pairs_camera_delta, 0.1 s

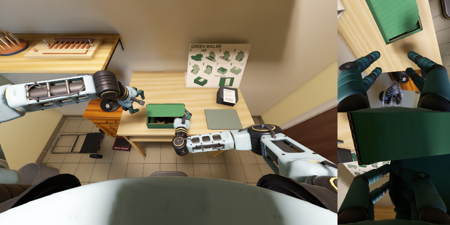R 78 -4 654, 12 -68 72, -98 -19 -2, 0, tips 18 -11 130, 19 2 128, -19 5 130, -19 -9 127. L -160 -51 565, 14 15 98, -41 91 -8, 49, tips 19 33 131, 19 -33 131, -19 -33 131, -19 33 131. Base. Head 0 58. Camera 1524, 0 -53 -85

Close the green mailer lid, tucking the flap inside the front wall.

R: position x=+0 y=+0 z=+0 rotation rx=+0.2 ry=-0.1 rz=+0.1 thumb thumb_x=+0 thumb_y=+17 thumb_z=-8 index index_x=+0 index_y=-20 index_z=-13 middle middle_x=+0 middle_y=-22 middle_z=-13 ring ring_x=+0 ring_y=+14 ring_z=-8 | L: position x=+55 y=-5 z=-18 rotation rx=-15.1 ry=-7.5 rz=-14.8 grip=-1 index index_x=+0 index_y=+0 index_z=+0 middle middle_x=+0 middle_y=+1 middle_z=+0 ring ring_x=+0 ring_y=+0 ring_z=+0 | base forward=+0 left=+0 turn_left=+0.0
